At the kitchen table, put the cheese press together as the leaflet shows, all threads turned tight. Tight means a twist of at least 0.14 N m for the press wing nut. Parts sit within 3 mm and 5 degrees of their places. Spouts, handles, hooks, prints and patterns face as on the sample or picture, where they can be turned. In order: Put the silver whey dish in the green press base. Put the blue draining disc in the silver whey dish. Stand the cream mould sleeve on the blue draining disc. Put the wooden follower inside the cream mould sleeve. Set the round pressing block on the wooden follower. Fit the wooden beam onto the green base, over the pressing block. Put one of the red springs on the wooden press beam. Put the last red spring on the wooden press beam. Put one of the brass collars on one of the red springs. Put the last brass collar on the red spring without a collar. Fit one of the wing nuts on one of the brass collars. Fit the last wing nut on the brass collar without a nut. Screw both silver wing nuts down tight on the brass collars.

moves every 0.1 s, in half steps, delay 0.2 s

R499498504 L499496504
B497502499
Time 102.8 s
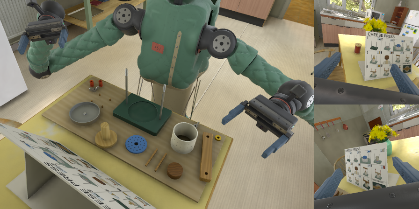C544 R418595398515507401403518486110e355692504 L557604331421516440440501580110e692664416

B489507495
B478513490
B466519486
B457525483
B451530480
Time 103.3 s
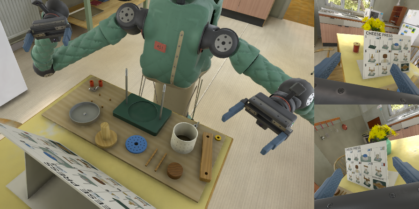C544 R420596405514507401402518488110e359692510 L558604335420516442441501581110e694663417

B445533477
B443534476
B444533476
B446532477
B452528480
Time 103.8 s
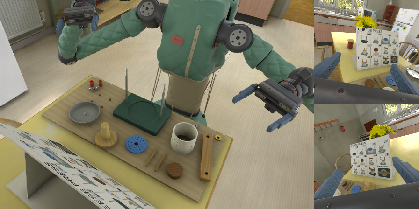C544 R437595433506507400402518496110e382692541 L569603353416516448448501585110e709663424

B459524483
B470519487
B481512492
hold
hold
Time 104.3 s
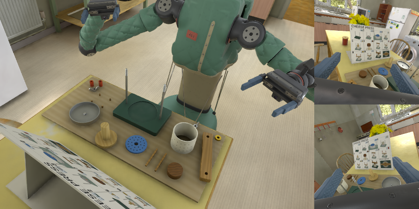C544 R451595454500507400402518502110e405692568 L578603366413515453453501588110e722664428

hold
hold
hold
hold
L501498503
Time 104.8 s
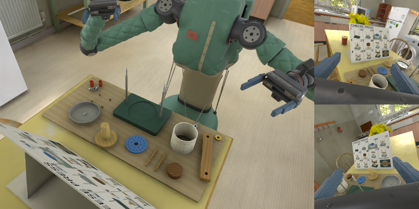C544 R451596455499507400402518502110e407692570 L577604366413516454453501588110e724664428

hold
hold
hold
hold
R499494504 L500492504
R499482504e503488499 L499480504e493488495
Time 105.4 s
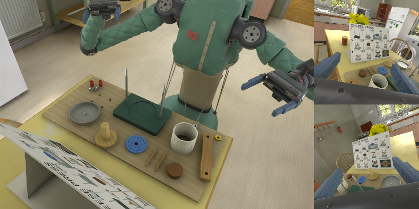C544 R451596455499507400402518502110e407692570 L578604366413516454453501588110e724664429

R499464502e503470499 L499464502e493470495
R500448504e501456496 L501448503e493458495
R500442504e499450491 L500442504e491456490
R499446504e498454493 L499446504e491458490
R497452501e500458496 L499452502e490462492
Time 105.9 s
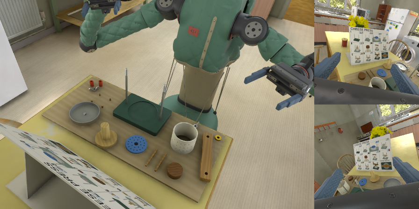C544 R451588455499507400402518502110e406685570 L578596366413515454453501588110e724658428

R499458502e503462499 L501456503e493464495
R500458504e504464500 L500456504e493464495
R500458504e504464500 L500456504e493464495
R499458504e504464500 L499456504e493464495
R499468504e507472505 L499468504e496468500
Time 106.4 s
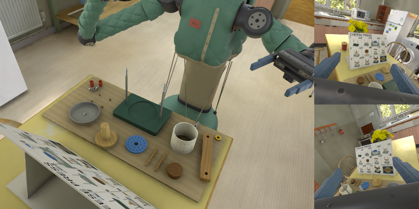C544 R451576455499507400402518502110e406673569 L578584366413516454453501588110e724646428

R499482504e507486505 L499482504
L501492503
hold
hold
hold
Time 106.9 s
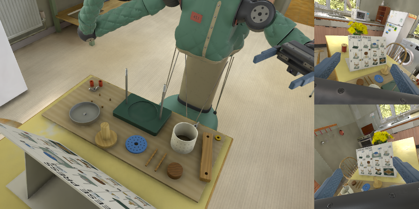C544 R451571455499507400402518502110e407667570 L578579366413516454453501588110e724639429

R499514497504500501500 L491508514501498498500
R494536487509498504500 L481522523502496494500
R485560471519498507500 L467540532505494491500
R477578459527498508500 L457552541509490488500
R488592463533504508500 L450562547510486485500
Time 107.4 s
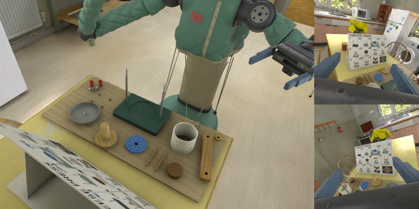C544 R450576453500512401401516502110e407668571 L575583369414518452452501588110e723639428

R505600476533510508500 L447566551511486481500
R525600490531516508500 L447566551513486482500
R535600498530520505500 L447566551513486482500
R539596500531520503500 L449566549513484482500
R537588497531516503500 L449566549515484482500
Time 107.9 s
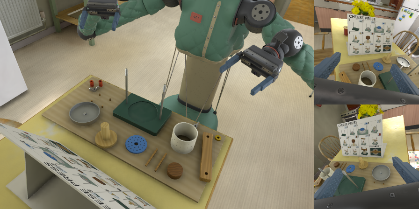C544 R451602445491539408401507513110e406666572 L562600380424535445442500581110e711647420

R527564497525512503500 L450564547515486482500
R517538500518508503500 L453560544515486482500
R507514503510504502500 L466544534514488486500
L479524522510492491500
L491508512504496495500
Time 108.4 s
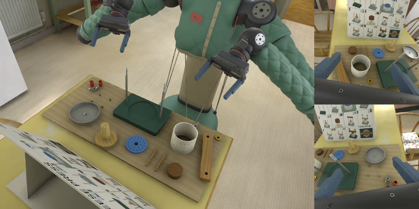C544 R458619444479557420403500526110e407667563 L549617392439553442431500573110e688656409

hold
hold
hold
hold
hold
R503494503 L501494503
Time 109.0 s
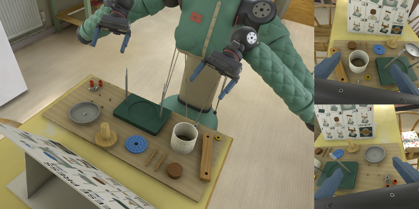C544 R458619444479557421403500526110e407667562 L547619393442557442429500571110e681657406

hold
hold
hold
Le505488498
Le522462493
Le531442490
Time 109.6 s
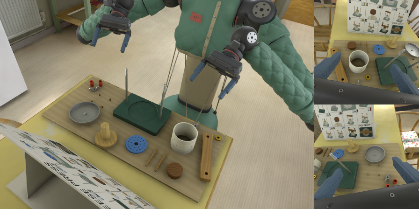C544 R458619445479557421403500526110e407667562 L547619393442557442429500571110e681657406

Le533438491
Le529440492
Le528442493
Le526442495
Le523444496
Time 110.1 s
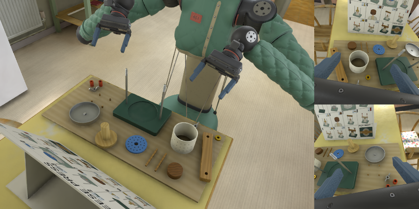C544 R458619445479557421403500526110e407667562 L547619393442557441429501571110e689644404

Le518448496
Le516450497
Le516452497
Le511452498
Le511454498
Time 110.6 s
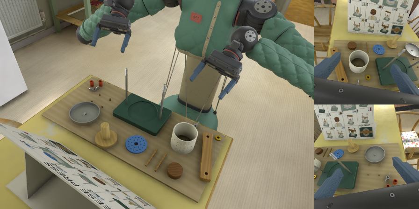C544 R458619444479557421403500526110e407667562 L547619393442557442429500571110e695629403

Le507462498
hold
hold
hold
Re493486506
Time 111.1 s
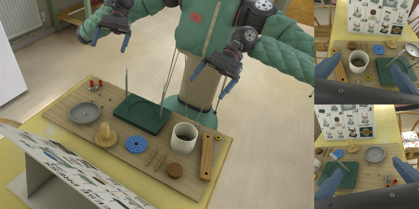C544 R458619445479557421403500526110e407667562 L547619393442557442429500571110e699618403

Re480462518
Re467440530
Re467436530
Re470436529
Re472434528
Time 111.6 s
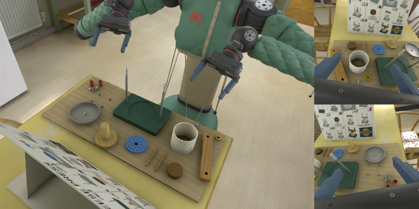C544 R458619444479557421403500526110e403659565 L547619393442557442429500571110e699618403

Re476436525
Re479438522
Re482442519
Re485442518
Re487444517
